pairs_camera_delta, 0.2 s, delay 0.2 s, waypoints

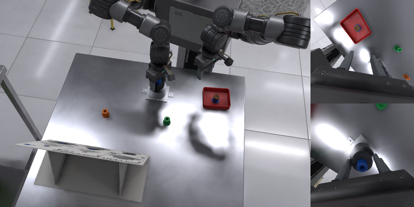R 13 -88 1421, -2 55 84, -67 61 -42, 64. L 205 -126 1340, -3 55 84, -77 52 -37, 50. Camera 1218, 2 -54 -84

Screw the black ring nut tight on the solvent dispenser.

R: position x=+0 y=+0 z=+0 rotation rx=+1.3 ry=-29.0 rz=-44.8 | L: position x=+0 y=+0 z=+0 rotation rx=+0.4 ry=-0.3 rz=-0.4
